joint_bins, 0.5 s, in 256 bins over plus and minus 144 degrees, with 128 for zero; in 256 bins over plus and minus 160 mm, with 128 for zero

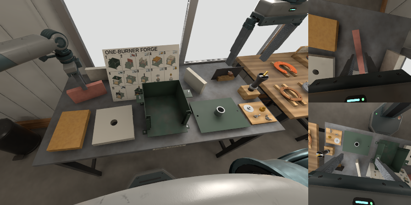R joints -11 124 22 118 -56 82 -144, 438 -413 1098, 0 0 -100, 0 100 0, 128. L joints 90 40 -96 82 91 -84 -33, 694 289 849, 0 0 -100, 96 26 0, 38. Torso joints 632. Base. Camera 128 -15 1349, 59 -11 -80, -19 -98 0

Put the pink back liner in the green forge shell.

128 128 128 128 128 128 128 255 127 128 128 128 127 129 128 76 128 128 128 128
